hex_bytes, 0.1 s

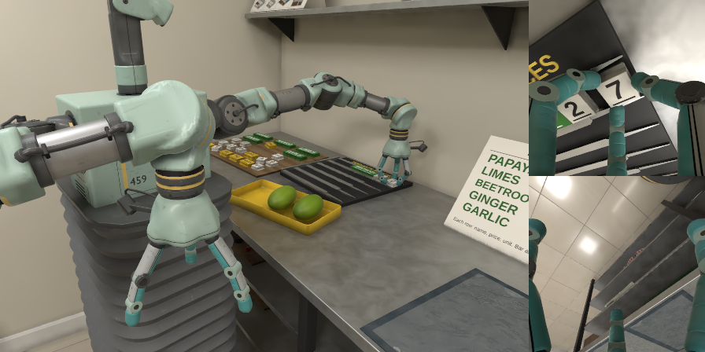R -104 334 435, 0 100 0, 77 0 64, 142, tips 0 -82 147, 71 41 147, -71 41 147. L 446 486 1227, 0 100 0, 54 0 -84, 37, tips 0 25 146, 24 -14 146, -24 -13 146. Base. Camera 523, 0 36 93, 100 0 0

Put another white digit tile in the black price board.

800800800800800800000800800800800800800800800800800800800800800800D84800800800800800800800800800800800800
